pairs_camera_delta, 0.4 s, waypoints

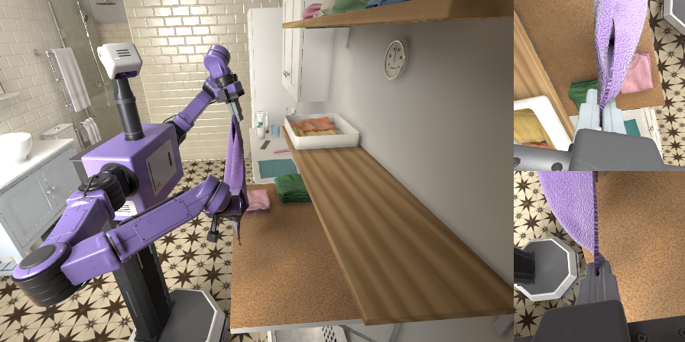R -76 138 814, 15 40 90, 99 -7 -14, 3. L -70 -197 974, 31 87 39, -84 6 54, 7. Base. Camera 1647, -3 -88 -47

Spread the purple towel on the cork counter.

R: position x=+10 y=-4 z=-32 rotation rx=-8.9 ry=-0.1 rz=-1.2 grip=-2 | L: position x=+3 y=+26 z=+21 rotation rx=-1.8 ry=-7.7 rz=-1.7 grip=-2 | base forward=+0 left=+0 turn_left=+0.0
